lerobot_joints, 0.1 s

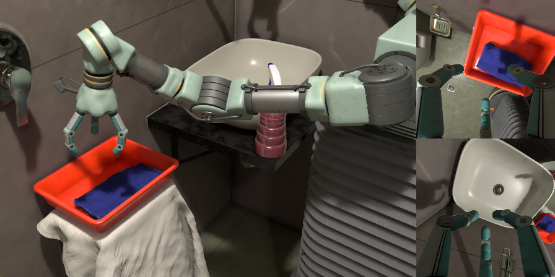R joints 123 19 -108 49 -111 134 70, 591 -198 1097, 0 0 -100, 0 100 0, 30, tips 0 -23 147, 20 12 147, -20 12 147. L joints 73 10 40 69 31 -164 160, 573 505 897, 14 11 -98, 77 -64 4, 89, tips 0 53 147, 45 -26 147, -45 -26 147. Torso joints 235. Camera -185 1056 1482, 52 -66 -54, -79 -61 -1
{"right_j1.pos": 123.3, "right_j2.pos": 18.6, "right_j3.pos": -108.0, "right_j4.pos": 49.1, "right_j5.pos": -111.4, "right_j6.pos": 133.7, "right_j7.pos": 70.1, "right_grip.pos": 21, "right_thumb_x.pos": 0.0, "right_thumb_y.pos": -23.1, "right_thumb_z.pos": 146.7, "right_index_x.pos": 20.0, "right_index_y.pos": 11.5, "right_index_z.pos": 146.5, "right_middle_x.pos": -20.0, "right_middle_y.pos": 11.5, "right_middle_z.pos": 146.5, "left_j1.pos": 73.2, "left_j2.pos": 9.9, "left_j3.pos": 40.3, "left_j4.pos": 69.4, "left_j5.pos": 30.7, "left_j6.pos": -163.9, "left_j7.pos": 160.4, "left_grip.pos": 63, "left_thumb_x.pos": 0.0, "left_thumb_y.pos": 52.8, "left_thumb_z.pos": 146.7, "left_index_x.pos": 45.5, "left_index_y.pos": -26.1, "left_index_z.pos": 146.8, "left_middle_x.pos": -45.4, "left_middle_y.pos": -26.2, "left_middle_z.pos": 146.7, "t1.pos": 235.4}

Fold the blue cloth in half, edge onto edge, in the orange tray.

{"done": true}
